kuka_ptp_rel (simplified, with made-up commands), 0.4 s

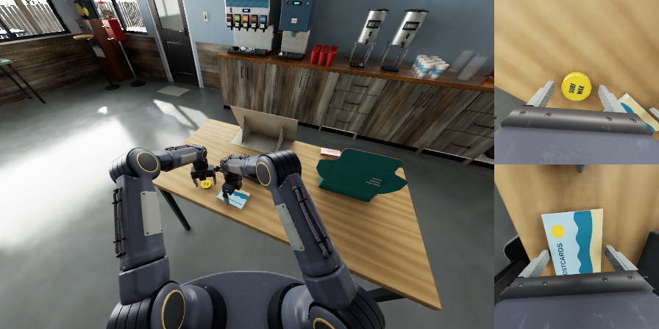R joints -32 72 -8 65 -12 53 -26, 537 72 23, 0 0 -100, 89 -46 0, 110. L joints 9 61 10 66 -35 57 25, 607 227 22, 0 0 -100, 15 -99 0, 88. Torso joints 509. Base. Head 0 46. Camera 55 2 744, 69 0 -72, 0 -100 0

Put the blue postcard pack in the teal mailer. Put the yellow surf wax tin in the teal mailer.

R: PTP_REL {A1 0.17, A2 0.54, A3 -0.02, A4 -0.07, A5 -0.05, A6 -0.50, A7 0.00}
L: PTP_REL {A1 0.17, A2 0.58, A3 -0.19, A4 -0.16, A5 -0.08, A6 -0.52, A7 -0.06}
